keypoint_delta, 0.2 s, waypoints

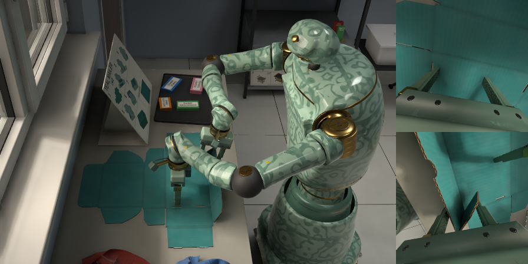R 84 1176 1298, -21 98 -1, -98 -21 -2, 60. L -30 1206 1158, -1 100 0, -5 0 100, 100. Base. Camera 1941, 2 63 78, 100 -4 0

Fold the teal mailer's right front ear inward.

R495498500499498499507501500 L501512499502500505501501496 B500500500
